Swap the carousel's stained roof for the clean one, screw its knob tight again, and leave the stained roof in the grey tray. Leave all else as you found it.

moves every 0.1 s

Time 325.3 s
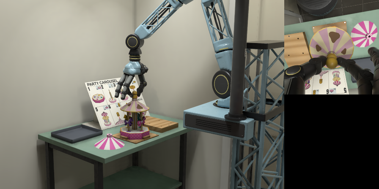C511 R489592730500600500425500434020t500477675i530595676m500521677r470595677e575449702

R500499500500456500500e506502512
R500499500500456500500
R500500501500455500500
R500499500500454500500
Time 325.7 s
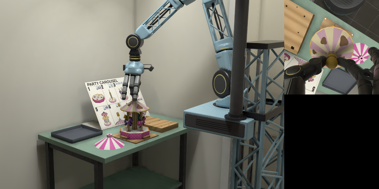C511 R489592730500600500474500403020t500478675i530595676m500521677r470595677e577450707

R500499500501454500500
R500500500501454499500
R500499500500454499500
R499499500500454500500
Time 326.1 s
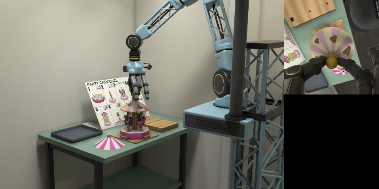C511 R489592730500600500550500413020t500478675i530595676m500521677r470595677e579452713

R500499500500460500500
R500499500500469500500e507506515
R499499500500482500500
R500499500500493500500
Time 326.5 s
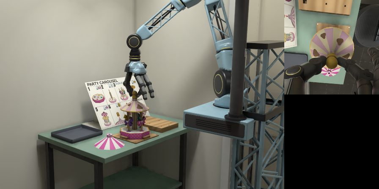C511 R489592730500600500579500439020t500478675i530595676m500521677r470595677e582454719

hold
hold
R500499500500501500500t500515495m500476491
R500499500500502500500t500506498m500490497
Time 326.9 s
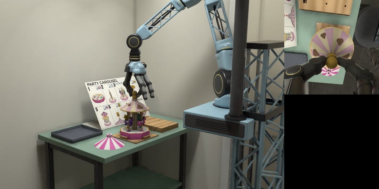C511 R489592730500600500579500438021t500477675i530595676m500521678r470595677e582454719

R500499500500505500500t500499500m500499500
R500500500500510501500m500500499
R500500500500521501500t500499500m500500499
R500500500500532500500m500500499
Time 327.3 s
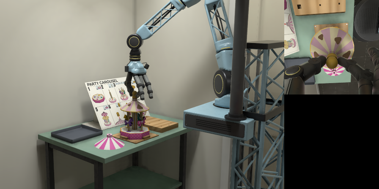C511 R489592730500600500562500422025t500476675i530595676m500524678r470595677e581453717

R499500499500540500500t500498500m500501500
R500500500500544500500t500496500m500502500
R501499500500546500500m500502500
R500499500500546500500i500505497r500505497
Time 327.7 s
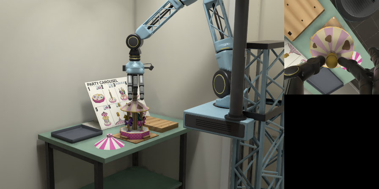C511 R489592730500600500501500400030t500472676i530595676m500526678r470595677e578451710

R500500500500545500500i500517491m500502500r500517491
R500500500500545500500t500499500i500520488r500520488
R501499500500545500500i500516490r500516490
R501499500500544500500t500499500i500514489r500514489
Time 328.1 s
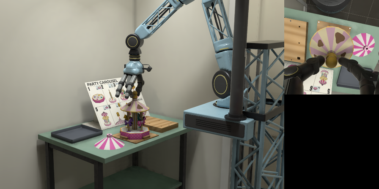C511 R489592730500600500438500421033t500471676i530614665m500527678r470614665e576450704

R500500500500544500500i500511492r500511492
R500500500500544500500r500508493
R500500500500543500500i500504497r500504497
R500500500500543500500i500501499r500502498
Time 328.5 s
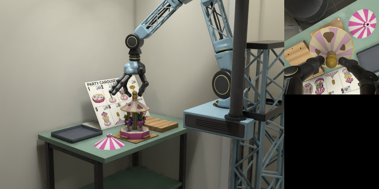C511 R489592730500600500403500475033t500471676i530624657m500527678r470624657e574449701

R500500500500544501500
R500500500500544501500
R500499499500543500500i500501499
R500500500500543500500
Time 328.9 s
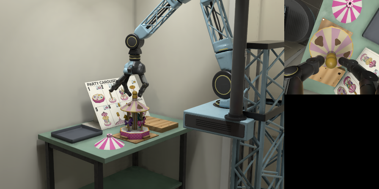C511 R489592730500600500405500532033t500471676i530624657m500527678r470625657e572449697

R500500500500543500500
R500500500500543500500
R500499500500543500500
R500500500500544500500
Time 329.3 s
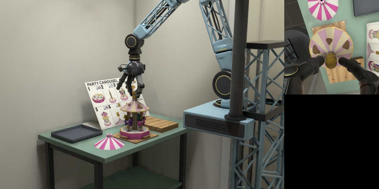C511 R489592730500600500451500587033t500471676i530625657m500527678r470625657e571449694

R500500499500544500500
R500500500500543500500
R500499500500543501500
R500499500500543501500
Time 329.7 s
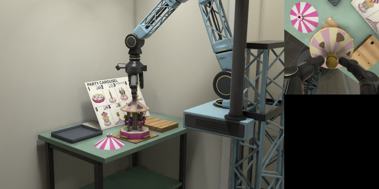C511 R489592730500600500515500599033t500471676i530625657m500527678r470625657e570449691

R500500500500544500500
R500501500500543500500
R500500500500536500500
R501499500500528500500
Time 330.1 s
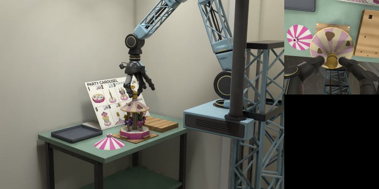C511 R489592730500600500567500574033t500471676i530625657m500527678r470625657e568448689

R500500500500517500500
hold
hold
hold
R500500500500499500500t500502500m500498500
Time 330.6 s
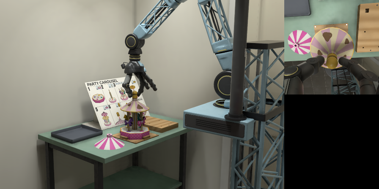C511 R489592730500600500574500567033t500471676i530625657m500527678r470625657e568448688

Rt500504500m500496500
R500500500500499500500
Rt500504500m500496500
R500500500500499500500t500504500m500496500
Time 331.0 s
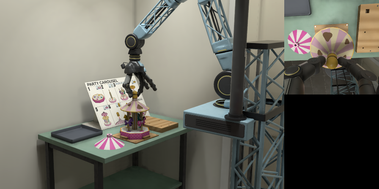C511 R489592730500600500573500568027t500474676i530625657m500524678r470625657e568448689

R500500500500498500500t500504500m500501500
R500500500500496500500t500499500m500499500
R500500500500492500500t500506498i500497503m500489496r500497503
R501500500500483499500t500512495i500493506m500477491r500494506e503500505
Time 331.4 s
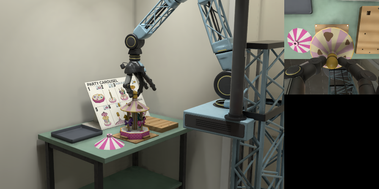C511 R489592730500600500568500573024t500476675i530625657m500523678r470624657e568448689

R501500500500472499500t500518493m500471488r500493506
R500499500500463500500i500492506r500492506
R500499499500458500500t500518493i500492506r500492506
R500499500500456500500i500492506r500492506
